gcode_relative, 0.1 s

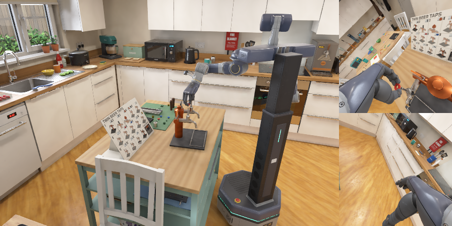R 330 -405 255, 0 0 -100, 100 0 0, 96, tips 15 -12 123, 21 106 124, 4 106 125, -13 107 122, -28 104 102. L 54 589 312, 1 0 -100, 50 -87 0, 13, tips 15 -31 124, 23 -57 125, 7 -59 126, -10 -43 56, -22 -42 51. Base. Camera -1194 1184 877, 85 -32 -42, -35 -94 0

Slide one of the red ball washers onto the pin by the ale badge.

T2 G91 G1 X0.0 Y0.1 Z-1.2 A-0.5 B0.8 C0.0 S0.0
